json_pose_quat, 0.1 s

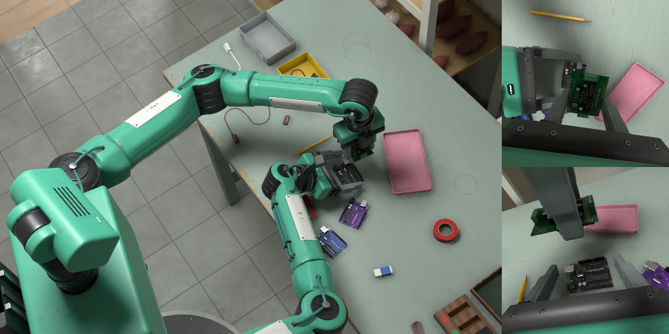R 671 210 28, 86 9 -50, 7 -100 -5, 90. L 703 209 107, 0 0 -100, 100 6 0, 52. Camera 329 -616 1595, 7 51 -86, 93 -35 -14
{"right": {"position": [0.671, 0.210, 0.028], "rotation": [0.041, -0.867, -0.019, -0.496], "gripper": 0.090}, "left": {"position": [0.703, 0.209, 0.107], "rotation": [0.003, -0.686, -0.727, 0.000], "gripper": 0.052}}

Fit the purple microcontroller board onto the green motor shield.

{"right": {"position": [0.668, 0.207, 0.047], "rotation": [0.057, -0.865, -0.047, -0.496]}, "left": {"position": [0.706, 0.211, 0.128], "rotation": [0.004, -0.702, -0.712, -0.001], "gripper": 0.042}}
